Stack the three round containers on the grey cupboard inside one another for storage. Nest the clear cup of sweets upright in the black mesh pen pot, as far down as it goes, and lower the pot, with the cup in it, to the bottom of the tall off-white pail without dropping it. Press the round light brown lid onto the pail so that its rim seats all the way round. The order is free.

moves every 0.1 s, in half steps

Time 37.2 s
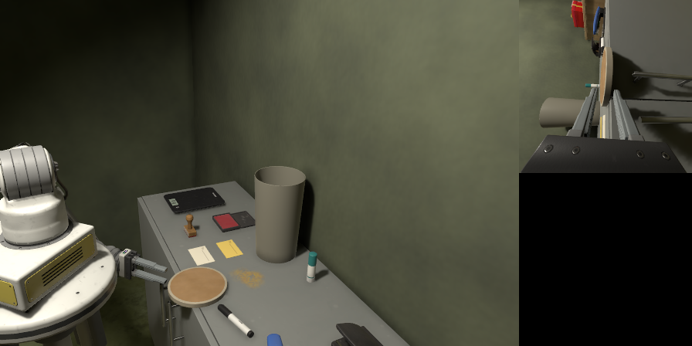C523 R437693506595507470493600502030e333612529

R507514496495500480500
R502506499497500489500
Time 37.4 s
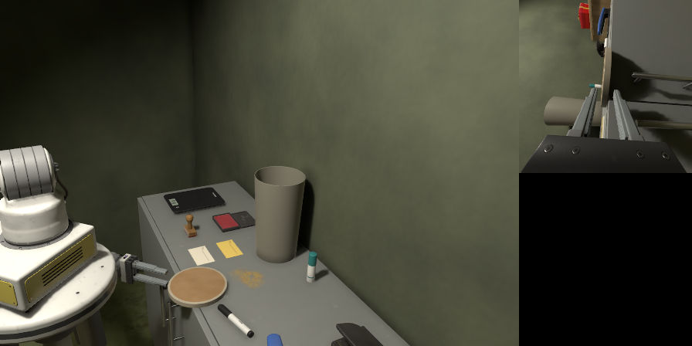C523 R437694506595501470499600500030e335619527

hold
hold
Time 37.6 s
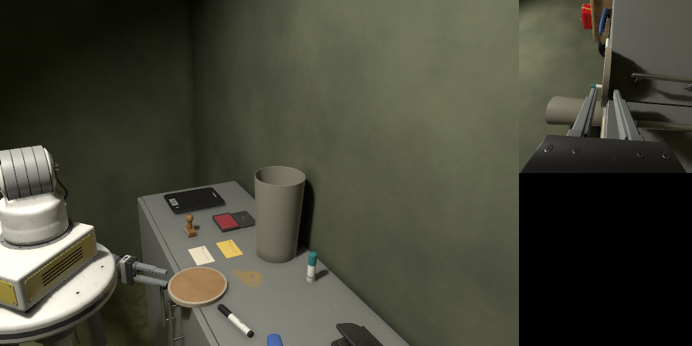C523 R437695506595499470500600500030e335620527

R502500499
R506500500
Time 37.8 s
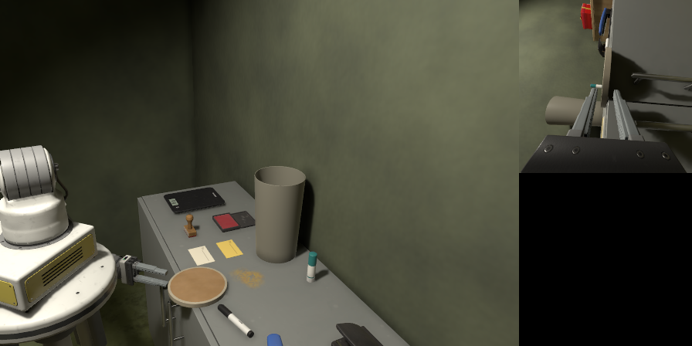C523 R438695506595500470500600500030e335620527

R511500497
R518498495
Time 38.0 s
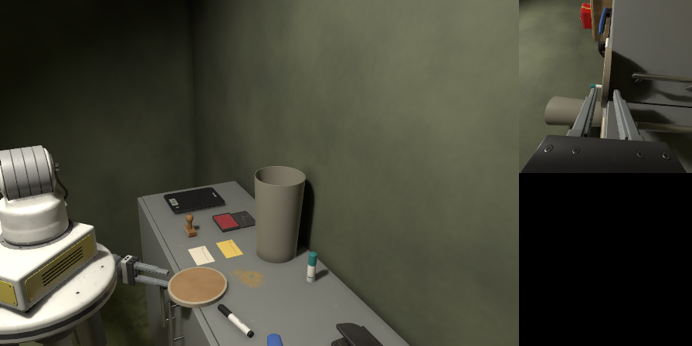C523 R439695506596500470500600500030e335621527

R523498492501500502500
R521500493
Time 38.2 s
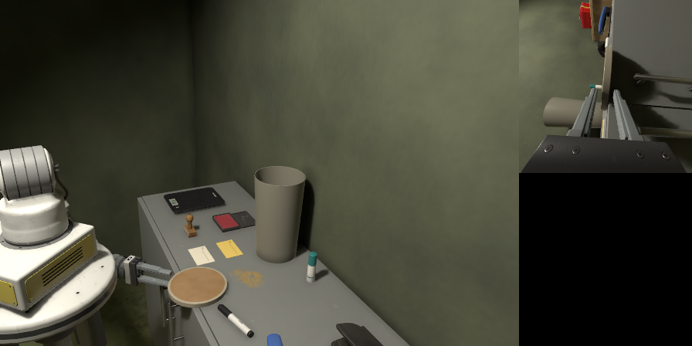C523 R441694505596501470499600500030e336621527

R512500495
R505500497
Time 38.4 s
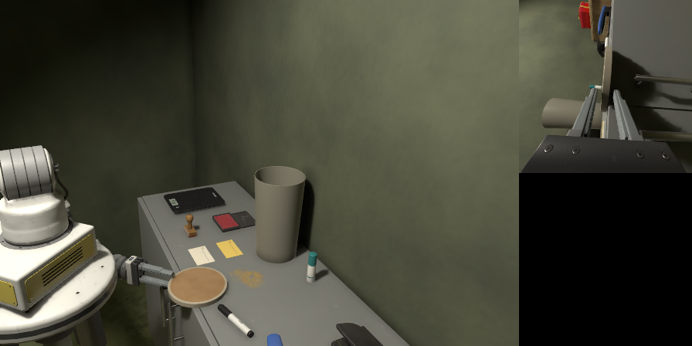C523 R442694505595501470499600500030e337621527

hold
hold
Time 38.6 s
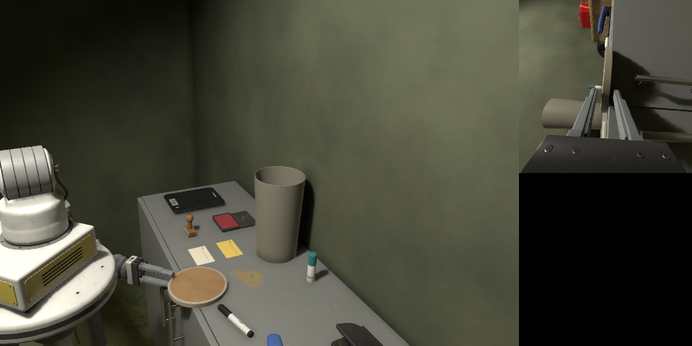C523 R442694504595501470499600500030e337621527

R500500500500500500470
hold
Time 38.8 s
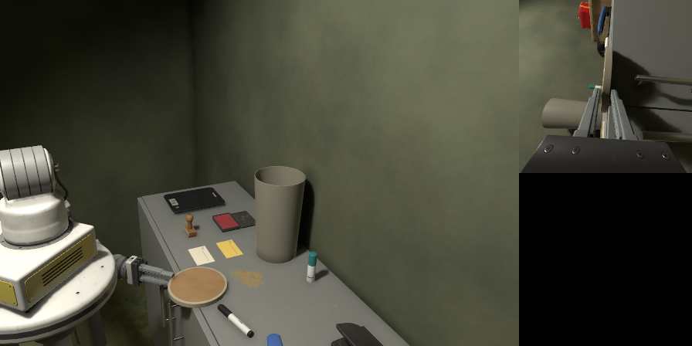C523 R442694504595501470499600500014e337621527

hold
hold
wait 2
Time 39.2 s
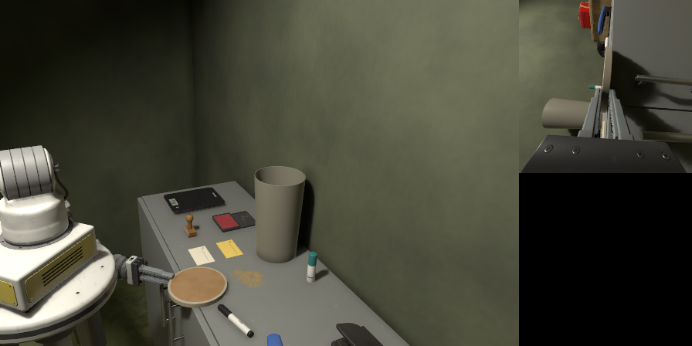C523 R442694504596501470499600500013e337621527

R503488503
R507472506e504476509
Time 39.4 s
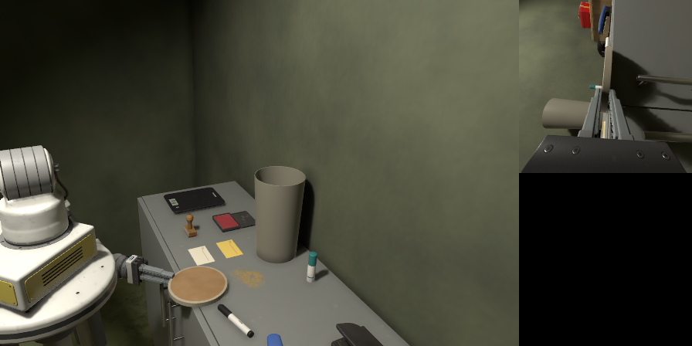C523 R443693505596501470499600500013e336621528

R515446513
R522422517
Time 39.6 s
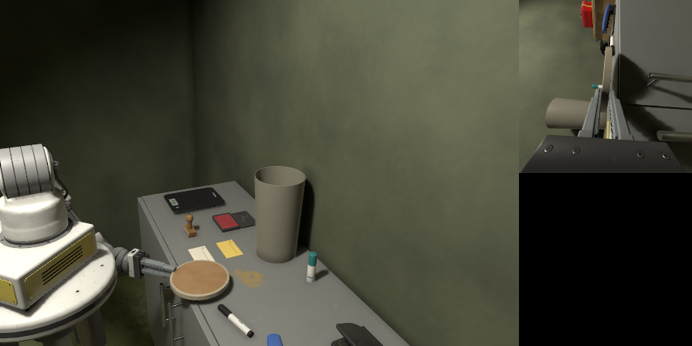C523 R445687506595501470499600500013e337617529

R527400522501500498500
R530384527
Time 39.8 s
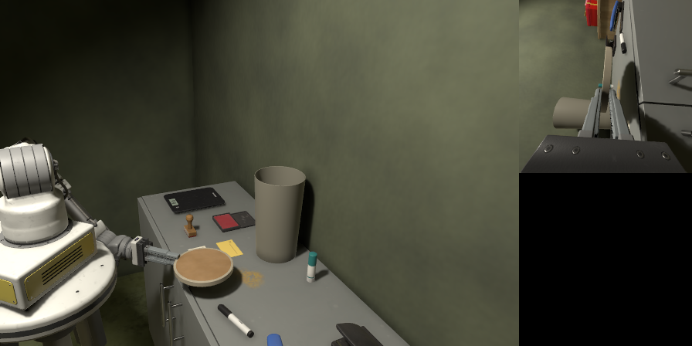C523 R447676509596501470499600501013e335609531

R532376528
R532374528
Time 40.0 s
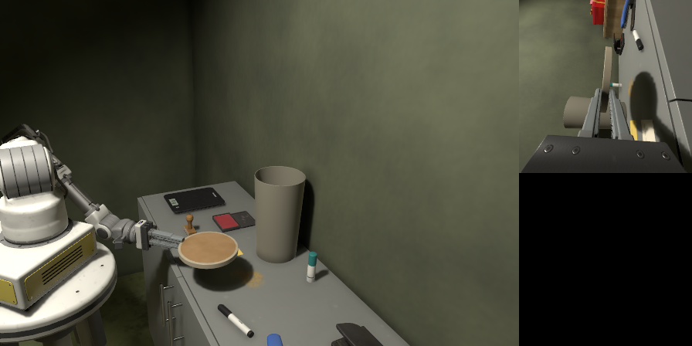C523 R451663512596501470499600501013e335600532

R532376526
R532376526
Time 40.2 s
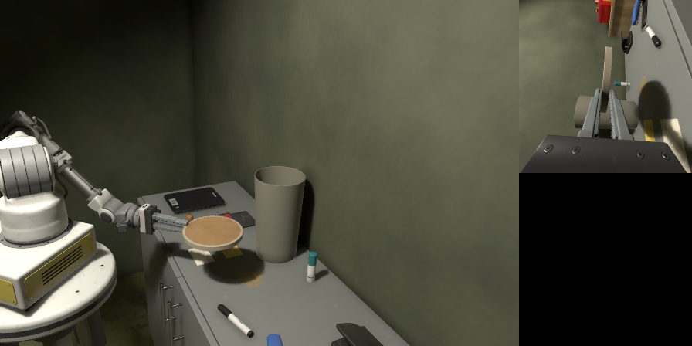C523 R454651514595501470499600501013e334591533

R534374528
R534376528499500498500e513402497
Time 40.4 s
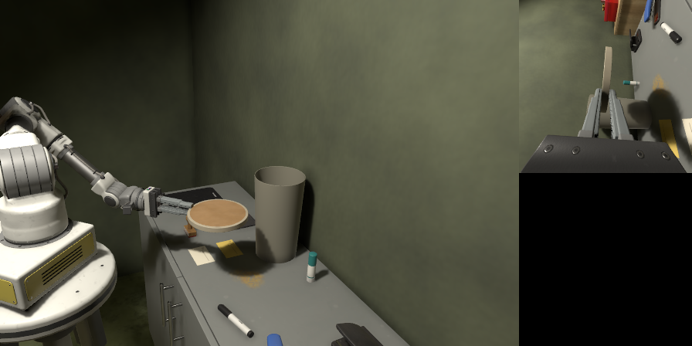C523 R457638517595501470499600501013e335581533

R535384531e520410495
R541394532e524424494
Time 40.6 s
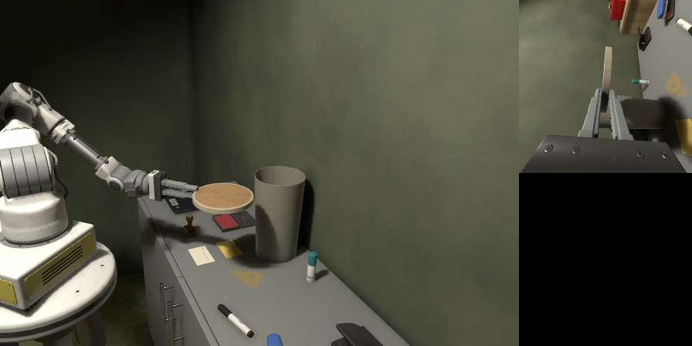C523 R461627520595501470499600500013e337571532

R548420543
R556446551
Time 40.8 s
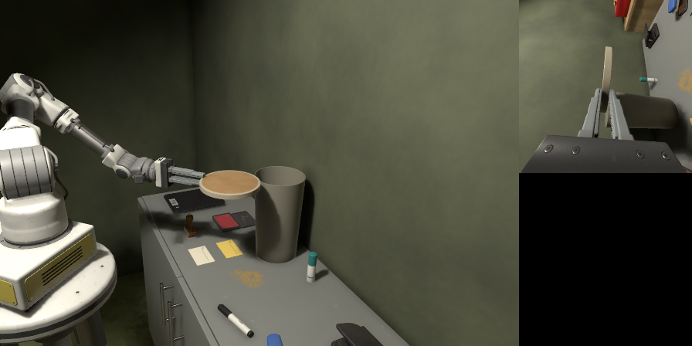C523 R465620523595501470499600500013e340564532

R568476561
R577498567
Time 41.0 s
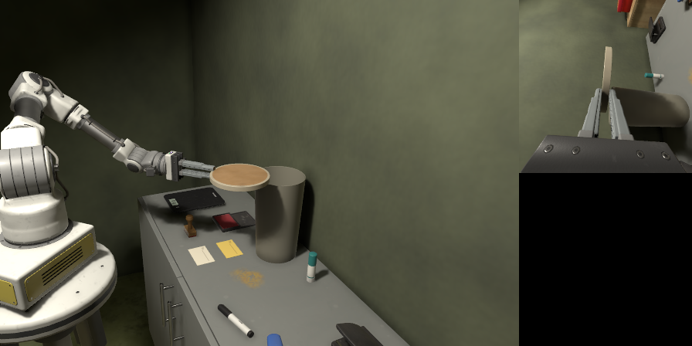C523 R473617531595500470500600500013e345563534

R581512573501500498500
R581516573
